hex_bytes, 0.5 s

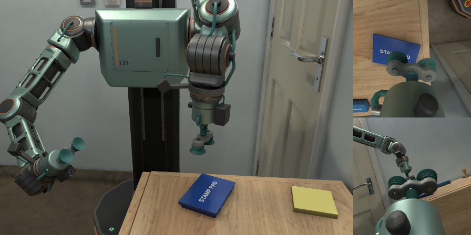R -232 312 608, 72 -61 -33, -31 14 -94, 40. L 53 285 567, -3 100 2, 47 0 88, 40. Camera 378, 0 36 93, 100 0 0

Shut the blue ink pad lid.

80080080080080080000080780B7E2800800800000
